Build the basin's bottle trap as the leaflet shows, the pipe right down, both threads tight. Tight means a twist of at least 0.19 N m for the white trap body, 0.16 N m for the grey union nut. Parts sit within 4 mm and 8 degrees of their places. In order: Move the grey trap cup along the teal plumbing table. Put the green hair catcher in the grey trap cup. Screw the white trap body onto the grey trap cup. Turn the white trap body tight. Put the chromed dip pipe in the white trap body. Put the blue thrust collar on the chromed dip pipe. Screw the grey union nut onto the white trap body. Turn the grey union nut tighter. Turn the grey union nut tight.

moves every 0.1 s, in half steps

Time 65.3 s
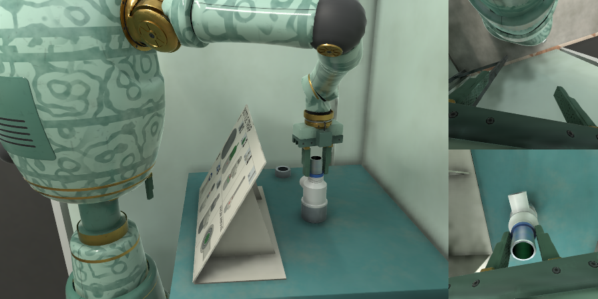C521 R553603464500600500598500521040e543510403 L423639513500600500413500550110e361581477

hold
R500502500500500500526
hold
hold
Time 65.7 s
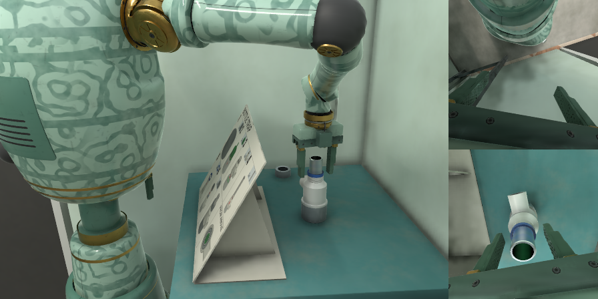C521 R553603464500600500598500521066e543511403 L423639513500600500413500550110e361581477

hold
R498484500
R500458500
R499452514500484500515
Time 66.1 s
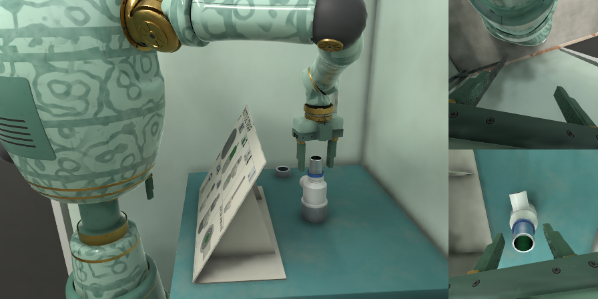C521 R553598465500600500597500523066e542508402 L423639513500600500413500550110e361581477

R495466540500456500500
R490492561500438502500
R489516575500432500500
R487532583500432500500
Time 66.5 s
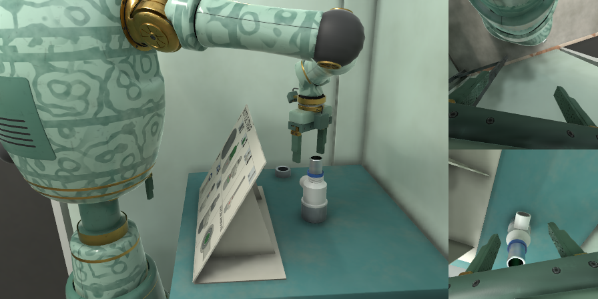C521 R551598479500600500577500564081e545516409 L423639513500600500413500550110e361581477

R487536583500434500500
R487538583500432500500
R487538583500432498500
R487538583502432498500
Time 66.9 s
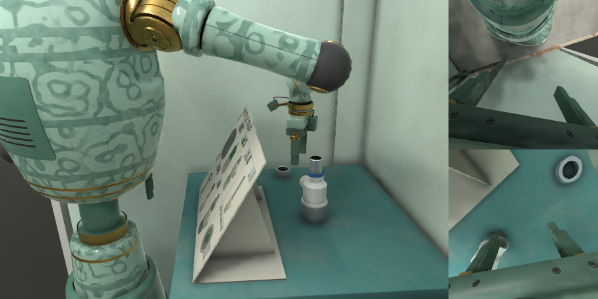C521 R548605495500600499540501592081e546530426 L423639513500600500413500550110e361581477

R487538581502434500500
R487538581500434500500
R487538581500432498500
R487538581502432498500
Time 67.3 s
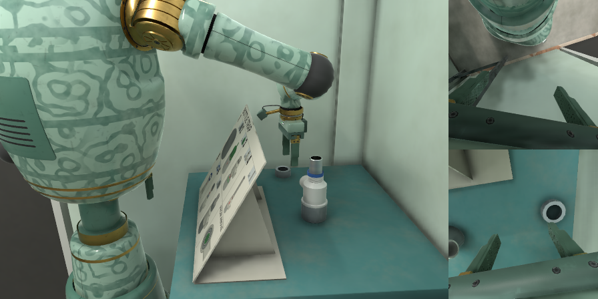C521 R545615516500600499483501598081e543538445 L423639513500600500413500550110e361581477

R489536582502434500500
R489532573502432500500
R491524555502432498500
R496514534502448498500
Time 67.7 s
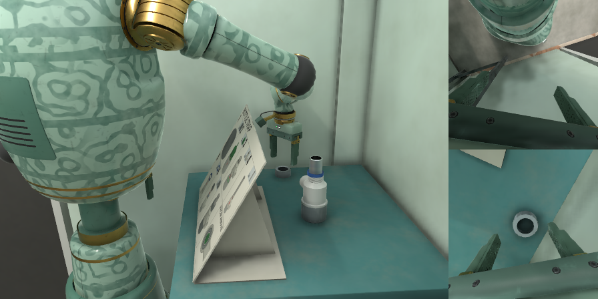C521 R543621530500600499437500577081e538541462 L423639513500600500413500550110e361581477

R499506514500476498500
hold
hold
hold
R499518496
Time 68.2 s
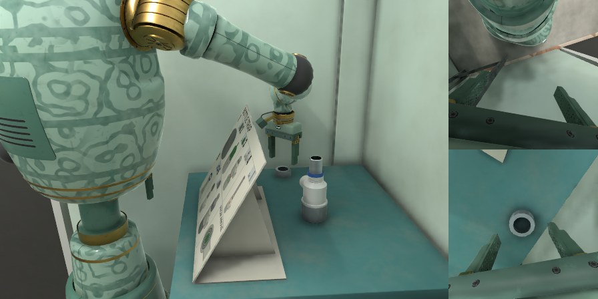C521 R542622531500600499432501574081e537541464 L423639513500600500413500550110e361581477

R499538494502502500500
R499542496
R498538498
R500530498500500500500
